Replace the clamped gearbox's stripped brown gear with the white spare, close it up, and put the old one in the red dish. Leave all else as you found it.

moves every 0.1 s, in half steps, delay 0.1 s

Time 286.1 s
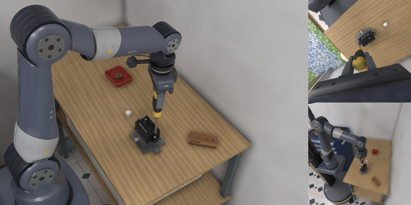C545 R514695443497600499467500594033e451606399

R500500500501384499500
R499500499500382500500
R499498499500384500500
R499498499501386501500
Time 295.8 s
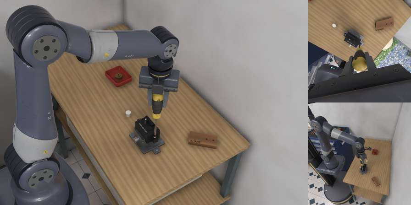C545 R514697443500600504599501486033e449605398

R492456515497506494500
R483436536498500490500
R472422567499494486500
R462462587494488486500
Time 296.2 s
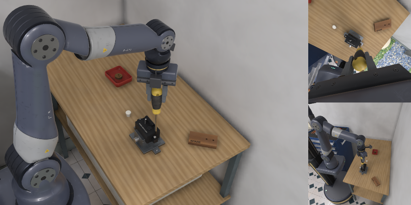C545 R512690447504600502599496484033e446604397

R463486601492488485500
R463494607492488485500
R463500604492486485500
R461506605494486483500
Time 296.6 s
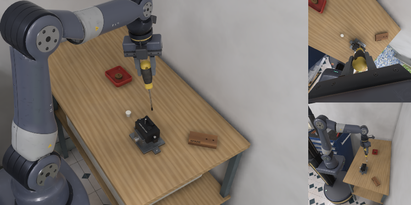C545 R504685468516599497598484493033e446606405

R461510605495488485500
R463514604495488485500
R465518601495488485500
R464520602494486483500
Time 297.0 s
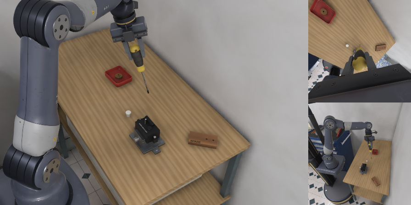C545 R497687491528596494596472504033e446610420

R464524602494486483500
R464528602495488485500
R464534599495488485500
R464538597494488483500
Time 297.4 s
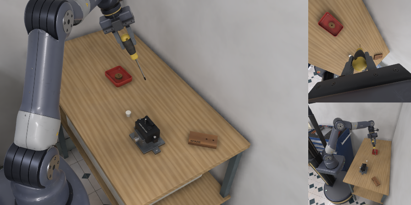C545 R489692515540591492591461515033e445621439

R464542597494486483500
R466548594495486485500
R467558587495486485500
R470566575495488485500
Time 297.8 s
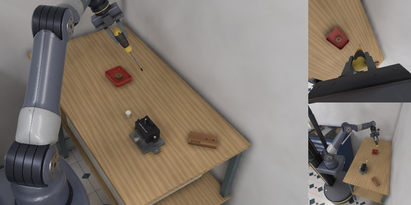C545 R481702536551585492584452526033e440638458

R478560548495490487500
R486554525497494492500
R493538507
R497528500501498499500
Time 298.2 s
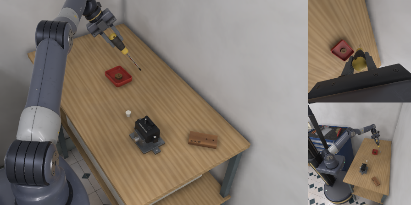C545 R477715548559580492577446533033e436656469

R501512496
hold
hold
R500498497
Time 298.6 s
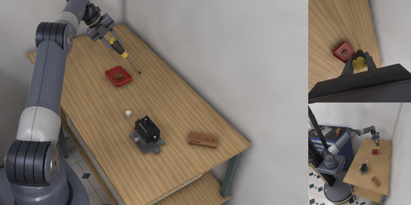C545 R476719548560580493577445534033e435657469

R500498497500500500507
R500504497
R501508501503498503500
R504506514509492511500
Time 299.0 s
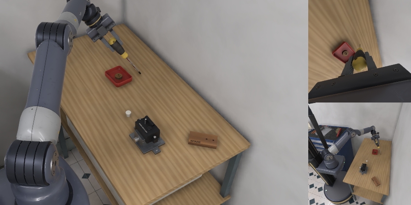C545 R476720548560580493577446534033e436657469

R506504529518486522500
R508506542524480530500
R507510546530478535507
R507512549532478537500
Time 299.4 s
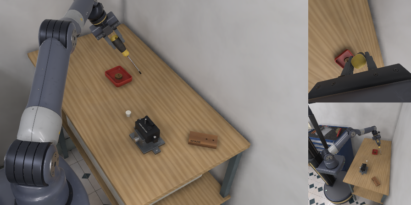C545 R478722557543589514581455536034e441652467

R507512549533480535500
R505514551536482535507
R505518551537482536500
R505522548536484535500
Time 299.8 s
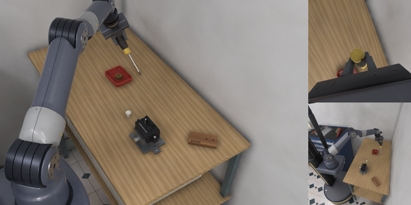C545 R479725567520591537586465538033e447651465

R504526547534486534500
R504530544533488532500
R506532541531492531500
R506538538528494531500
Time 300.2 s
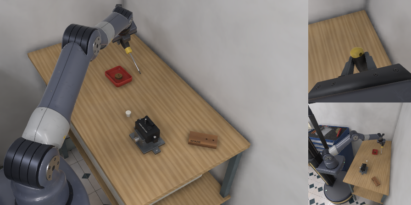C545 R480731577495581558589477540033e456656466

R505546537527494533500
R503552532524494530500
R501552525520496526500
R502542515514498521500
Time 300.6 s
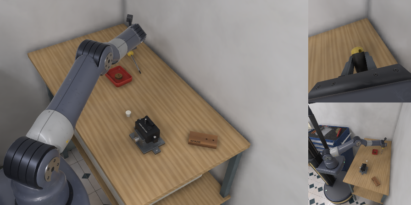C545 R481742584476567571591489541033e464672469

R502528507508500512500
R500520503505500507500
R499516501
R500508500503500503500
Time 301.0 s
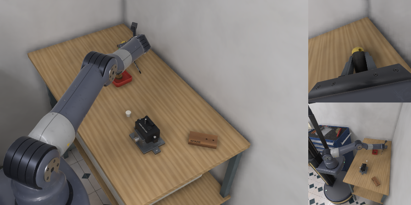C545 R481749586470561574591495541033e466684470

hold
hold
R500500497500500500513
hold
